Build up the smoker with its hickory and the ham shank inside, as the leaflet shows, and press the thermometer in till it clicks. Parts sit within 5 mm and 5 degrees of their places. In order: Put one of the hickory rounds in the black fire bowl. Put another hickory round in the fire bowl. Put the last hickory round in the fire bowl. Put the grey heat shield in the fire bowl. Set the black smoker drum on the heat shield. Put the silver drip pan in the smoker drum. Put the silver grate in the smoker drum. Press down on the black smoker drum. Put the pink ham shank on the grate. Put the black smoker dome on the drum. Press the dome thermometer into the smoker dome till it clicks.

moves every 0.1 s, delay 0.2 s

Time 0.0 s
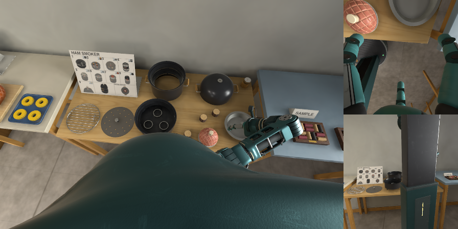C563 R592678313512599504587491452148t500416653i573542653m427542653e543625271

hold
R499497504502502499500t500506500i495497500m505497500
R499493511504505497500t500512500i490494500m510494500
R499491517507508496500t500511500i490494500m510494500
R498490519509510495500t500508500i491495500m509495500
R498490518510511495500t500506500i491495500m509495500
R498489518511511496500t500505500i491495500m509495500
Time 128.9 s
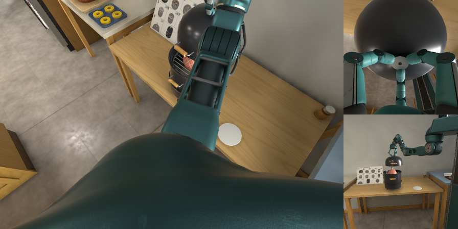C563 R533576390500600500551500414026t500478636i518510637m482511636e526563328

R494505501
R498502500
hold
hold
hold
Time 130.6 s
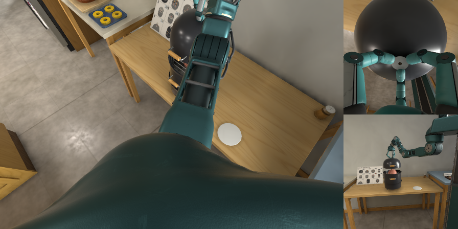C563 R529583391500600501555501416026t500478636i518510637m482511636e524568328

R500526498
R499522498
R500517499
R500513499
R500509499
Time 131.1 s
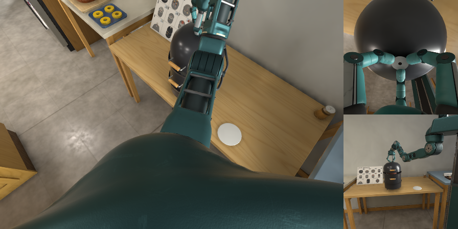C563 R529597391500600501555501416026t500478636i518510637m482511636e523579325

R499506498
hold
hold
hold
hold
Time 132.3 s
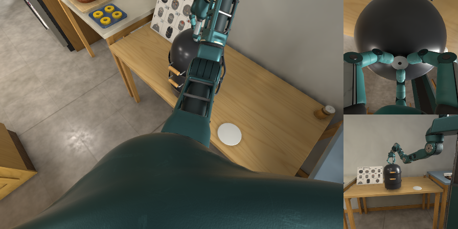C563 R529602391500600501555501416030t500475637i520511637m480511637e523583324

R500499500i509505499m493504500
Ri506504500
Ri502501500
hold
hold
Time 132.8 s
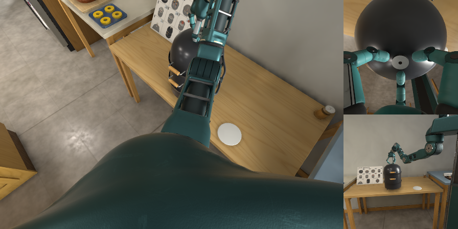C563 R529602391500600501555501416048t500468637i528516637m473516637e523583325

hold
R500500501
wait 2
R500500500
hold
R500495500
R500487500
R500482500
R500483499
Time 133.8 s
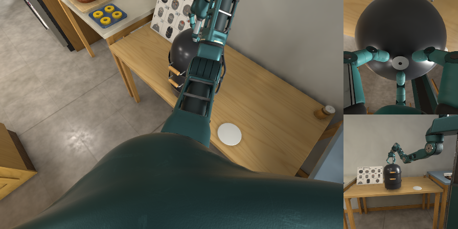C563 R529600392500600501555501416048t500467637i528516637m473516637e523581325

R500488499
R500494500
hold
hold
hold
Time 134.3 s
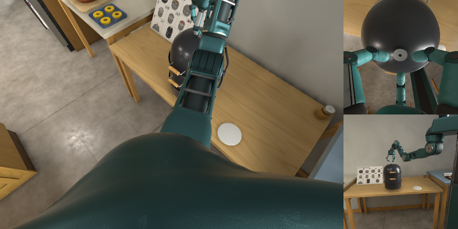C563 R529594392500600501555501416048t500467637i528516637m473516637e523577326

Rt500498502i502501502m498501502
Rt500488510i511507510m488507510
Rt500472516i527516516m472516516
Rt500462513i536521513m464521513
Rt500466505i531518505m469518505
Rt500476499i519511499m481511499
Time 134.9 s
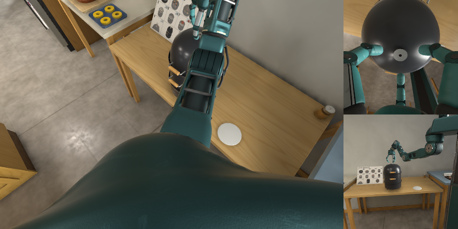C563 R529594392500600501555501416107t500439653i554531653m446531653e523577326

hold
hold
Rt500499500
R502498496503500500500t500514500i495497500m505497500
R506495488506501499500t500515500i490494500m510494500
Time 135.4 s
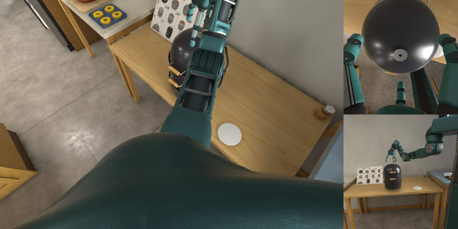C563 R529594392500600501555501416148t500415652i573542652m427542652e523577326

R511491480510502497500i490494500m510494500
R515488474512502496500t500505500i490494500m510494500
R516487472513502496500t500504500i490494500m510494500
R516487472513502496500t500504500i490494500m510494500
R513489476511502496500t500505500i490494500m510494500
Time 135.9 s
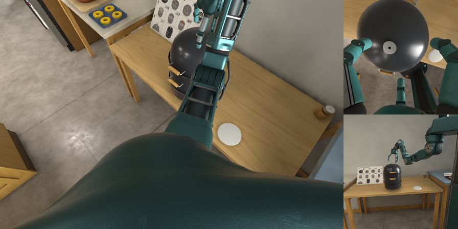C563 R534590384504598517553512416120t500432653i559534653m441534653e526586322

R510491481508502497500t500507500i490494500m510494500
R506494488505501498500t500508500i490494500m510494500
R503498495t500508500i490494500m510494500
Rt500508500i490494500m510494500
Rt500509500i496497500m504497500
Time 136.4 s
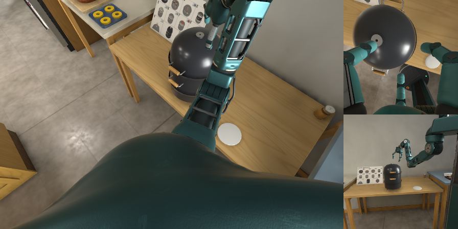C563 R539585374510594533552523418089t500442653i543525653m456525653e531595316

Rt500509500i496498500m504498500
Rt500511500 B501500498
Rt500507499i488493497m511493497 B504500492
Rt500501500i499499500m501499500 B510500484
Rt500503500i498499500m502499500 B516500474
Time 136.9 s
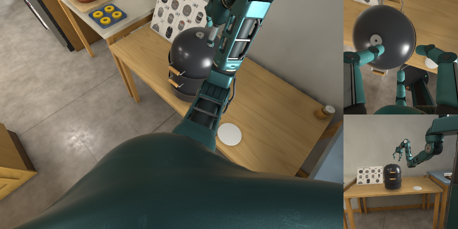C563 R539585374510594533552523418063t500458652i533519652m467519652e531595316

R501501502t500502500i505503501m496502501 B521499464
Rt500502500 B526499454
B532498447
B536498440
R501500501 B540497433
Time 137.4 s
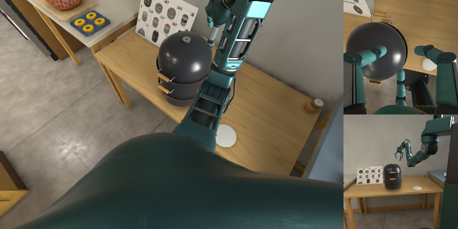C563 R540585374511594533552523418063t500460652i534520652m466520652e530595315

R501501502 B543497428
B547496423
B549496419
B551495417
R501500500 B553495415
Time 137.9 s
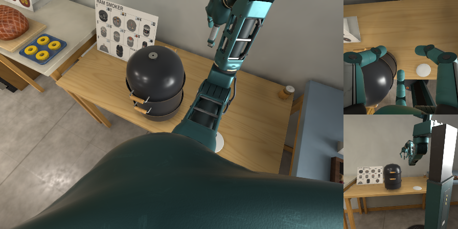C563 R540585374511594533552523418064t500460652i535520652m466520652e529595314

B553495416
R501500500 B553495416
B553495417
B552495419
B550496423
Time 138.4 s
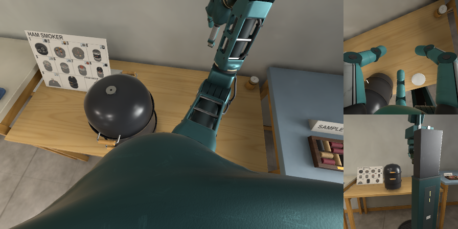C563 R540585374511594533552523418064t500460652i535520652m466520652e529595314

B547496427
B545496430
B541496435
B537497443
B532497451
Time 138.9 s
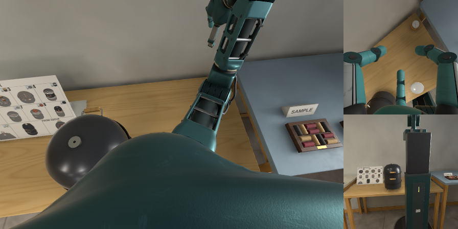C563 R540585374510594533552523418064t500460652i535520652m466520652e530595314

R499499499 B528498458
B523498466
B518498474
B512499482
R499499499 B506499491
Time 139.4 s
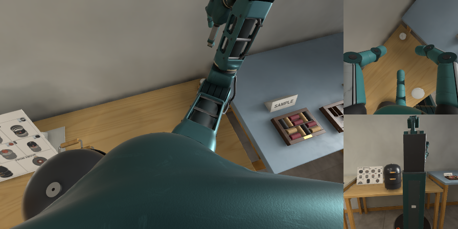C563 R540585374510594533552523418064t500460652i535520652m466520652e531595315

hold
hold
hold
R500500500
hold
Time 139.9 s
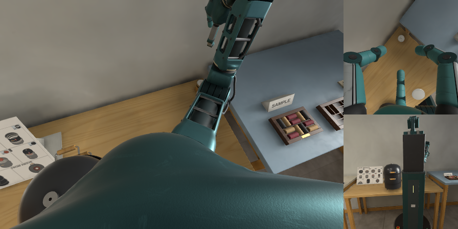C563 R540585374510594533552523418064t500460652i535520652m466520652e531595316

hold
hold
hold
hold
hold
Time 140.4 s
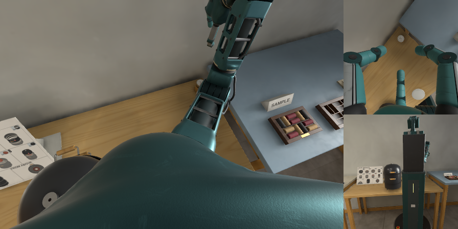C563 R540585374510594533552523418064t500460652i535520652m466520652e531595316

R500509503499501501500 B500500500
R501519506499503502500
R501533509498505503500
R501544511497507504500
R500550512496509505500
R500552511496511505500
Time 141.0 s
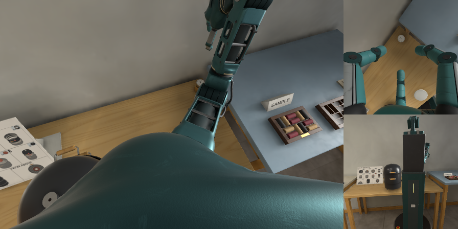C563 R540593376509595531548523415064t500460652i535520652m466520652e529599314

R501552511496512505500
R502552511495512505500
R501551511495512505500
R501551511495512505500
R501551511495512504500
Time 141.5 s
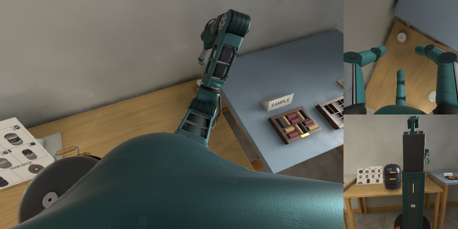C563 R540620382505598521528519406064t500460652i535520652m466520652e524610308

R501551511495511504500
R501551510496510503500
R501549508497509503500
R500540506498507502500
R500529504499504501500
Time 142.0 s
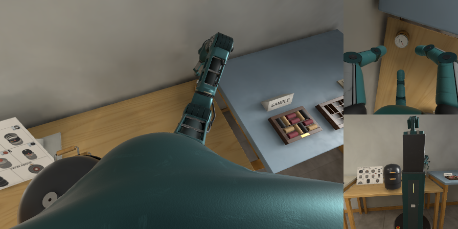C563 R541647387500599510507510401064t500460652i535520652m466520652e520614306

R500515502500502500500
hold
hold
hold
hold
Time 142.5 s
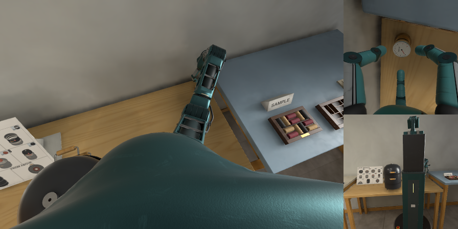C563 R541660389499600508500508400064t500460652i535520652m466520652e520614305

R501509500502500500500
R501519500503500500500
R500525499
R500524500501500500500
R500519500501500500500
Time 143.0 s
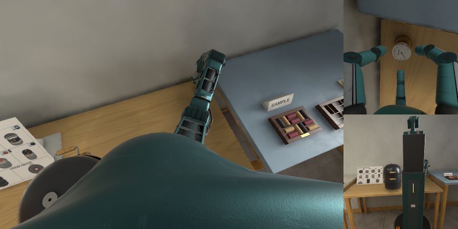C563 R541666389499599510500510401064t500460652i535520652m466520652e519616304

R500514500
R500508500
hold
hold
hold
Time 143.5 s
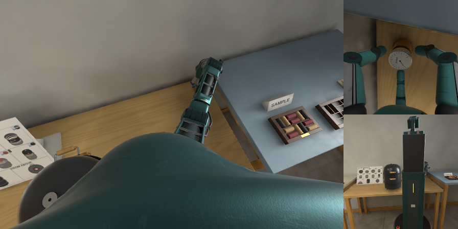C563 R541673389499599511500511401064t500460652i535520652m466520652e519617303

Rt500505500i495497500m504497500
R500501500t500511500i490494500m509495500
R500502500t500512500i490494500m510494500
Rt500502500i499499500m501499500
Rt500510497i487493495m513492495
Rt500523490i472484484m529483484
Rt500534481i460477471m541477471
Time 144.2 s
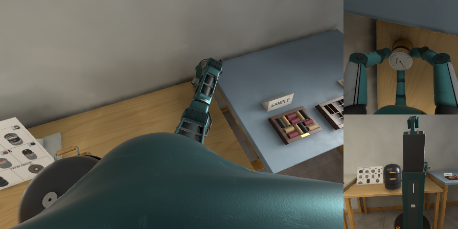C563 R541673389499599511500511401046t500469652i527516652m472516652e519617303

Rm540477471
R500498500t500532482
R500489500
R500478500t500531483
R500471500
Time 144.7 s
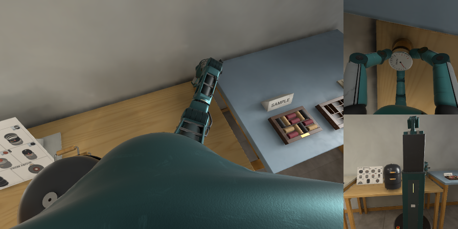C563 R541673389499599511500511401040t500472651i524514651m474515651e519617303

R500468500
R500469500
R500473500
R500484500
hold
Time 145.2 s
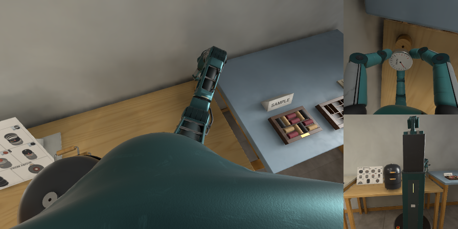C563 R541658389499599512500512401040t500472651i524514651m475515651e519616304

hold
hold
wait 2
B495500501
B487500502
B478500502
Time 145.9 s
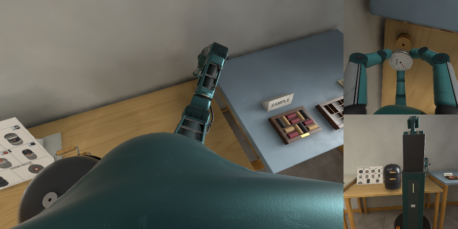C563 R541655389499599511500511401040t500472651i524514651m475515651e520615305

B469500501
B460500501
B452500503
B446500505
Ri462479473m540477471 B440500506
